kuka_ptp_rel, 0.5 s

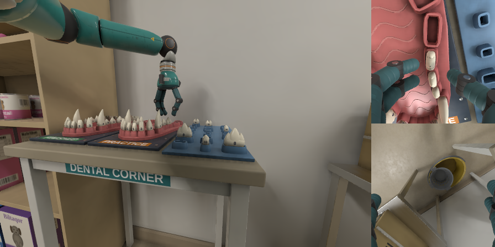R joints 142 58 -79 102 121 -98 -13, 433 -72 196, 0 0 -100, 0 100 0, 126, tips 0 -75 146, 12 74 147, -12 74 147. L joints 120 107 -90 102 -75 89 -56, 451 464 66, 0 1 -100, 25 -97 -1, 33, tips 0 26 145, 12 -25 147, -12 -24 147. Torso joints 379. Base. Head 46 8. Camera 159 67 89, 69 71 -14, 72 -70 0

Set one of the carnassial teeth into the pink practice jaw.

R: PTP_REL {A1 -0.01, A2 -0.05, A3 -0.01, A4 -0.06, A5 -0.01, A6 -0.01, A7 -0.02}
L: PTP_REL {A1 0.53, A2 -1.11, A3 6.37, A4 15.58, A5 2.70, A6 1.14, A7 -25.44}
L: GRIP(34.3)
